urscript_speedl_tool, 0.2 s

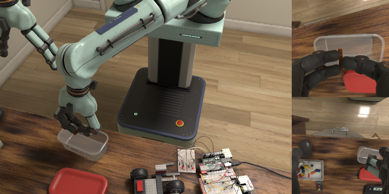R -356 523 660, 0 100 0, 96 0 -27, 152, tips 0 -92 177, 15 90 178, -15 90 178. L -217 706 522, -17 99 -2, 89 15 -43, 0, tips 0 13 159, 15 -10 161, -15 -10 161. Camera 800, 0 73 68, 100 1 0

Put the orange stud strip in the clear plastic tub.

speedl(in_tool([0.000, 0.000, 0.000, 0.00, 0.00, 0.00]), a=5) # right
rq_move(0) # right
set_thumb([0.000, 0.000, 0.000]) # right
set_index([0.000, 0.000, 0.000]) # right
set_middle([0.000, 0.000, 0.000]) # right
speedl(in_tool([0.004, 0.014, 0.160, 0.00, 0.00, 0.00]), a=5) # left
rq_move(255) # left
set_thumb([0.000, 0.000, 0.000]) # left
set_index([0.000, 0.000, 0.000]) # left
set_middle([0.000, 0.000, 0.000]) # left
